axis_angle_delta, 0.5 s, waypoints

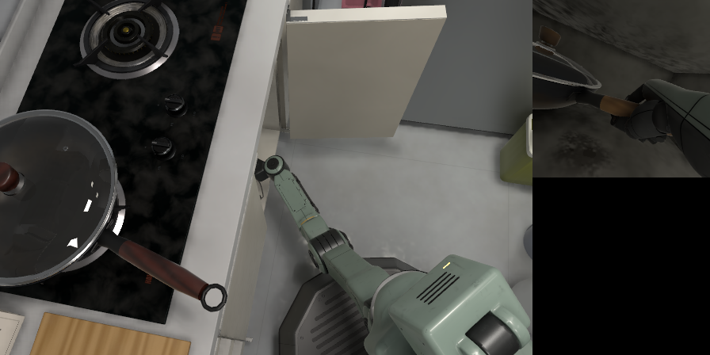R 746 168 171, 22 57 -79, 68 49 54, 0, tips 42 73 134, 28 64 143, 7 35 92, -12 41 74. Base. Camera 133 194 1615, 34 -13 -93, -51 -86 -6

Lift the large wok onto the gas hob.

position: -0.4 0.1 3.8; rotation: 0.91 0.41 -0.01 8.6; thumb: 0.9 2.5 -2.0; index: -0.1 -1.3 -0.7; middle: 0.1 0.0 -0.5; ring: -0.2 0.2 -0.3
base: 0.0 0.0 0.0
